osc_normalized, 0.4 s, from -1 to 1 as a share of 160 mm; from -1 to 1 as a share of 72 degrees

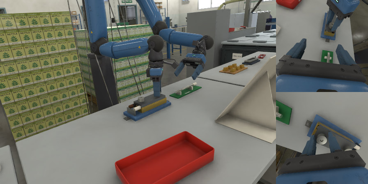R 367 -241 70, 0 0 -100, 23 -97 0, 39. L 470 -116 124, -33 -74 -59, -91 40 0, 94. Base. Camera 667 -1016 390, -43 83 -35, 90 43 -8

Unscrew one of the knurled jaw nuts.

[-0.002, -0.003, -0.001, 0.003, 0.001, -0.054, 0.56, 0.000, 0.000, 0.000, 0.000, 0.000, 0.000, -1.00, 0.000, 0.000, 0.000]
